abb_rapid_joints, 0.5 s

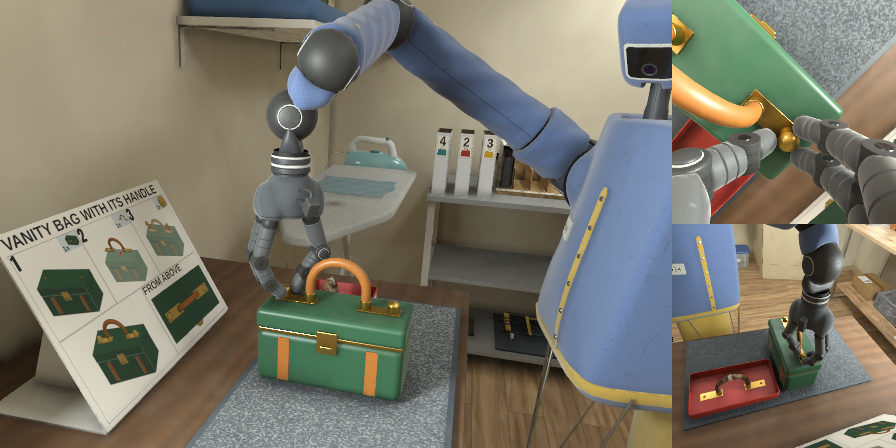R joints 124 -1 -105 94 -71 33 154, 659 233 162, 0 1 -100, 85 53 1, 13, tips 0 -18 176, 15 17 178, -15 17 178. Torso joints 488. Camera 497 1051 496, 10 -96 -27, -99 -12 5
MoveAbsJ [124.1,-1.2,-105.1,93.8,-71.3,32.6,153.8], vmax, fine, tool0;
g_MoveTo 12.6;
Set_thumb [0.0,-18.1,176.4];
Set_index [15.2,17.0,177.8];
Set_middle [-15.2,17.0,178.1];
Set_torso [488.3];

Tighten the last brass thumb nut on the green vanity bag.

MoveAbsJ [126.0,-1.6,-107.6,94.1,-68.0,34.4,136.0], vmax, fine, tool0;
g_MoveTo 19.1;
Set_thumb [0.0,-21.2,176.5];
Set_index [15.2,19.8,177.8];
Set_middle [-15.2,19.6,178.1];
